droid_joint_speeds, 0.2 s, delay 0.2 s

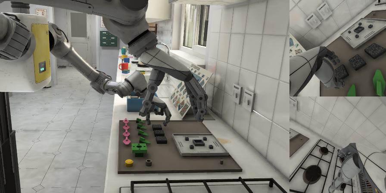R joints 66 108 -70 101 -88 48 -155, 547 -527 302, 0 0 -100, 98 -18 0, 104, tips 9 -10 133, 25 112 135, 6 113 135, -11 113 131. L joints 37 31 -55 111 14 -87 68, 614 89 44, 0 0 -100, -100 1 0, 60, tips 12 -13 133, 26 -89 135, 7 -90 135, -11 -43 71. Torso joints 851. Base. Camera 434 -1070 479, 10 96 -25, 100 -9 3

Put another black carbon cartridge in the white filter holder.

[0.00, 0.00, 0.00, 0.00, 0.00, 0.00, 0.00, 0.00, 0.000, 0.000, 0.000, 0.000, 0.000, 0.000, 0.000, 0.000, 0.000, 0.000, 0.000, 0.000, -0.02, -0.01, -0.01, -0.04, -0.03, 0.05, 0.00, 0.63, -0.005, 0.004, -0.004, 0.000, 0.000, 0.000, 0.000, 0.006, 0.000, 0.000, 0.000, 0.000, 0.000, 0.000, 0.000, 0.00]
